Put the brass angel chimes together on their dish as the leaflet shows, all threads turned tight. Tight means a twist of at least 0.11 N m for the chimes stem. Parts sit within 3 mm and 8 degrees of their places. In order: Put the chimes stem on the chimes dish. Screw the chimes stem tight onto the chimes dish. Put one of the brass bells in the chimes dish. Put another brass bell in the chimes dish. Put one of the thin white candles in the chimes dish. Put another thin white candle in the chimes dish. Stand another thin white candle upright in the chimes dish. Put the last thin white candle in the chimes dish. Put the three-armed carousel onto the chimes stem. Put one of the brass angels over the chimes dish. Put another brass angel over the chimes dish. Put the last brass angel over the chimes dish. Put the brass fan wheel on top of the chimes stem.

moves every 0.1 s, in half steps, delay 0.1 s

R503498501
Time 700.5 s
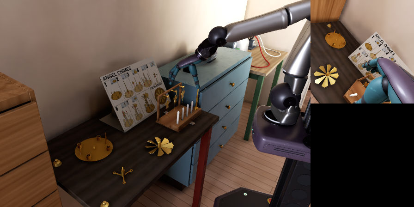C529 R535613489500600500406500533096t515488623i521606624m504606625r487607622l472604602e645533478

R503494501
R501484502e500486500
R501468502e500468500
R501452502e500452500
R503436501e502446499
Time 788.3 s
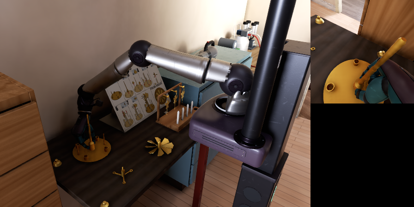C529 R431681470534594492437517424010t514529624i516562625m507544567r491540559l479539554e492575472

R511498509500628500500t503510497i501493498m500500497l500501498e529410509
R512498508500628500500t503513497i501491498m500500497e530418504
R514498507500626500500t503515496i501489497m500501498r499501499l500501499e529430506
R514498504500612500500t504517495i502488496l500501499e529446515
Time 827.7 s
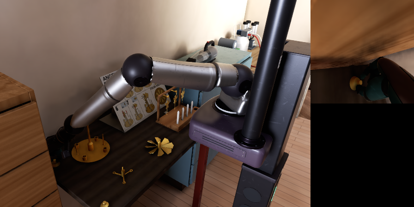C529 R401682446496595530401500486004t515539624i515571625m506544574r490540566l479539559e492571421

Rt500504500
Rt500501499i500498500
Rt501505498i501493499m500500499r500500499l500501499
Rt500502500i500496500m499500500r499500500l501500500
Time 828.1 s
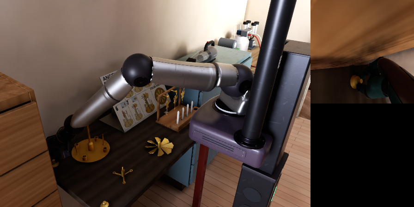C529 R401682446496595530401500486000t515542624i515570625m506544574r490540566l479539559e492571421

Ri500497501m500500501r499500500
Rt500498500i499500500m500500501l500500501
Rt500502498i500496499m500500498r500500498l500500499
Ri500494499m500500497r501500497l501500497
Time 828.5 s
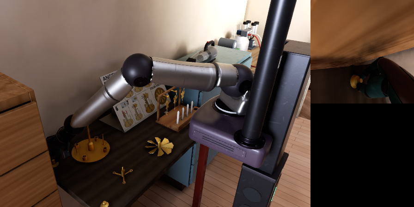C529 R400682446496595530401500486000t515542624i515567625m506543574r489540566l479539559e492571421

Rt500505499m500500497
Rm500500497r500500497l501500497
Rm500500497r500500497
Rt501505499i501496499m500500497l500501498
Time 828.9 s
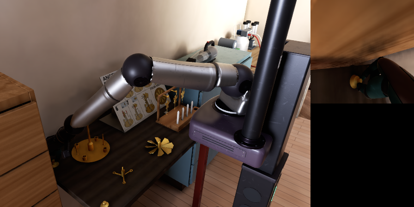C529 R400682446496595530401500486000t515543624i515565625m506544570r490540562l479539556e492571421

Rt501506499i501495499m500500497r500501498
Rl500501499
Rt500506498m500501498r500501498l500501499
Ri501494498l500501499
Ri501493498m500500499r500501498l500501499
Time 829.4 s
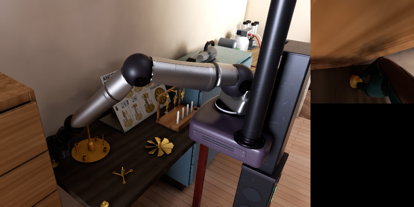C529 R401682446496595530401500487000t515544624i515565625m506544567r490541560l479540554e492571421

Rt501506498m500500499
Rm500500499l500500499
Rt500504498i500496499m500501498r499501499l500500499
Rt499495501i499500501m500499509r500498508l501498507
R503498500r500498508
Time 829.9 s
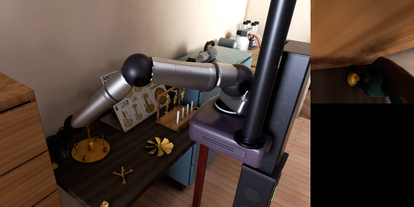C529 R401682446496595530401500486000t515548623i516560624m507544566r490541559l479540554e492571421

Rt500492502
Rt500476501i499512500
Rt500474500i499515500
hold
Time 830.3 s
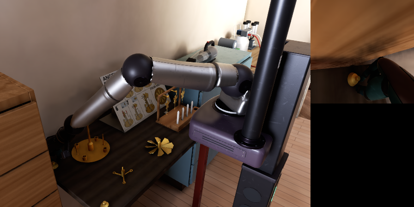C529 R401682446496595530401500486008t515532625i515566625m506543574r490540566l479539560e492571421

hold
Rt500497500i500502500
hold
hold
hold
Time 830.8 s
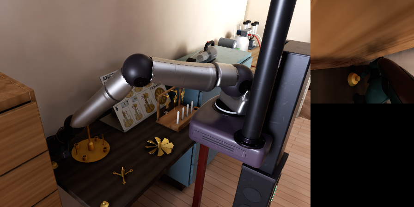C529 R401682446496595530401500486027t514517624i515576625m506543574r490540566l479539560e492571421

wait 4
R499486496
R495470488
R490456482
R490452479
R491462484e511498470
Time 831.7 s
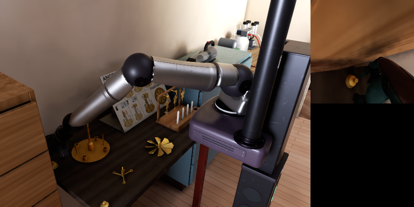C529 R400679445496595530401500486027t514517624i515576625m506543574r490540566l479539560e493570419

R496476490
hold
hold
hold
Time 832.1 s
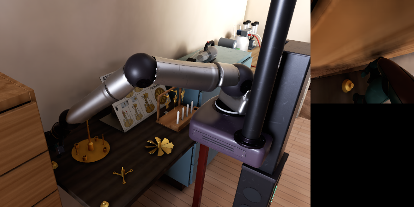C529 R398675442496595530401500486027t514517624i515576625m506543574r490540566l479539560e494569416

hold
R503496503489510499500
R502496506477520501500
R501496510463530500500
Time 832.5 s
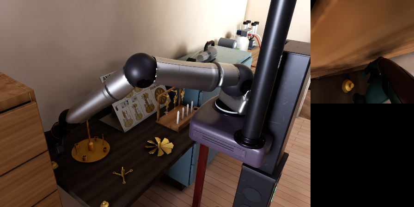C529 R398675442497596528401500489027t514517624i515576625m506543574r490540566l479539560e494569416

R501496510456536501500
R501496510457534500500
R502496506466528500500
R503496503479518500500
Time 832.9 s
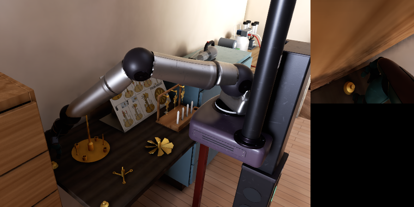C529 R398675443500600507400499507027t514517624i515576625m506543574r490540566l479539560e493567422

hold
hold
hold
hold
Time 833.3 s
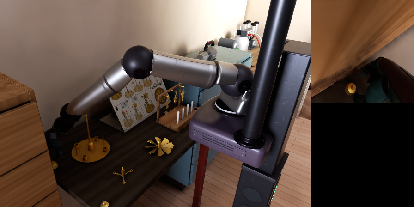C529 R398674443500600500401500513027t514517624i515576625m506543574r490540566l479539560e492566425

R504508502t500506500i500495500
R504518502
R504530502
R503534500t500504500i500495500
R503532500498500501500t500504500
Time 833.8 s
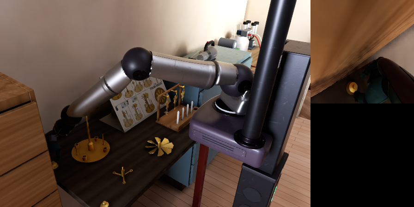C529 R398678443500600500401500513019t515523624i515572625m506543574r490540566l479539560e492568425

R503526500i500495500
R503516500t500504500i500495500
Rt500504500i500495500
Rt500504500i500495500
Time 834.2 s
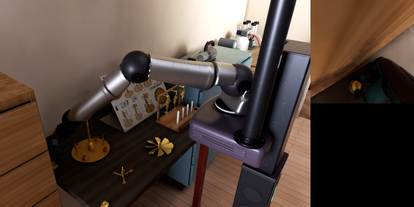C529 R398682443500600500401500513012t515527624i515566625m506543574r490540566l479539560e491571427

R503500500t500504500i500495500
Rt500504500i500495500
Rt500504500i501495500
Rt500504500i501495500
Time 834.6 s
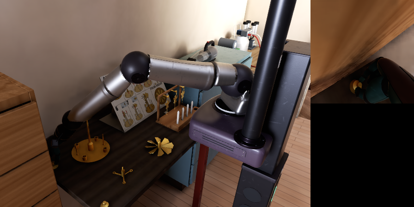C529 R398682443500600500401500513003t515533624i516559626m506543574r490540566l479539560e490571427

Rt500504500i501495500
Rt500502499i500497499
Rt501506498i501493497m500500498r500500499l500500499
Rt501508497i501492496m500500497r500500497l500500497
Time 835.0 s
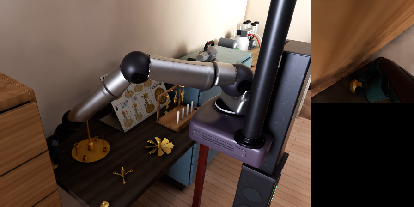C529 R398682443500600500401500513002t515534624i516557626m506543574r490540566l479539560e490571427

Rt501511497i502490497m500500497
R504494502t501511497i502490497m500500497r500500497l501500497
R504476502500498500500t501512497i502489497m500500497r500500497l501501498
R507456505500492500500m500500497l501501498
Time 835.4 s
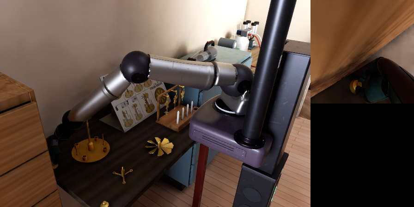C529 R398682443500600500401500513000t515535624i517557625m507543570r490540562l479539556e490571427

R516440513500470500500i501489496m500500497r500500497l500500498
R530432522500446500500
R540432531500420500500m500500497r500501497l500500498e516424681
R544430536498400501500
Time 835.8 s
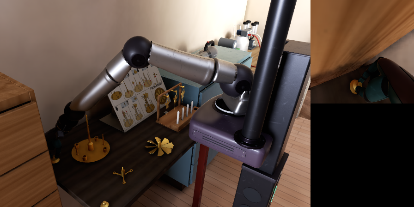C529 R401674445501600500400501496000t515535624i516556625m507544567r490540559l479540554e491562437

R548440538500388503500
R551456541500382503500m500501498r499501498l500501498
R554470544498382501500
R555480545498382501500
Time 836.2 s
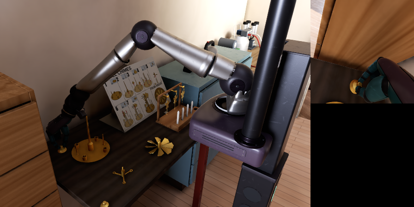C529 R409666451500600501424501435001t515535624i516556625m507545564r490541557l479541551e496557467

R553484544497390500500m500501498r500502499l500501499e496556551
R551488541497400500500
R542490533499420498500
R534492524499438498500
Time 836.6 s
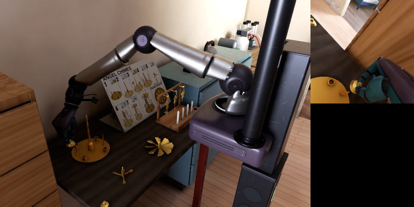C529 R416664457499600500465500406001t515535624i516556625m507546562r490543556l478542551e496562474

R523496514499460498500
hold
R507498505
hold
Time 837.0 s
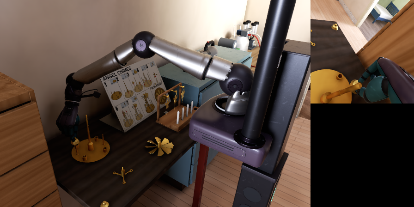C529 R419663459499600499487499401001t515535624i516556625m507546562r490543556l478542551e495567475

hold
hold
R503500500
R503504500500500497500
R503508500
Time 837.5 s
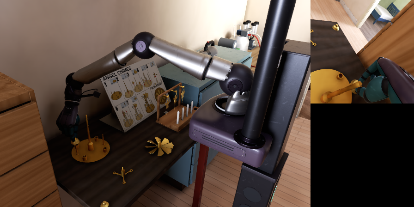C529 R419663459500600499487499401001t515535624i516556625m507546562r490543556l478542551e494568475

R501510502
R501510502
R503510500
R503512500
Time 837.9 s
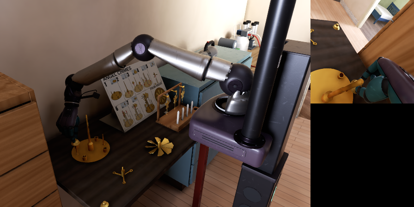C529 R419665459501600499487500401001t515535624i516556625m507546562r490543556l478542551e494570475

R503512500
R503514500
R503514500
R503514500
